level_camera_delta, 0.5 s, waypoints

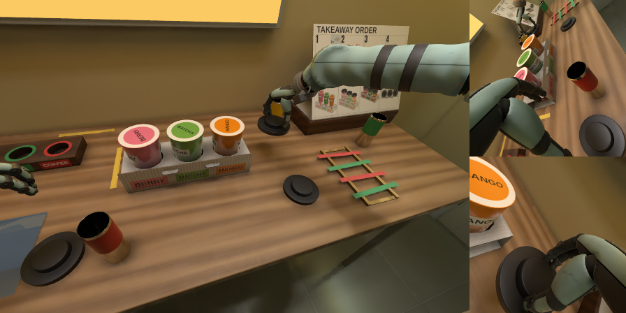R 138 302 480, 0 100 0, -60 0 80, 50, tips 13 5 105, 18 68 105, 3 66 105. L -324 255 136, 0 100 0, -69 0 -73, 81, tips 13 14 101, 18 -92 102, 4 -93 104. Base. Head -17 31. Camera 429, 5 69 72, 100 -7 0

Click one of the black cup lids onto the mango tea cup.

R449427485500507500485t500506500i500498499m500497500 L500500500t500500500m500500500 B500500500
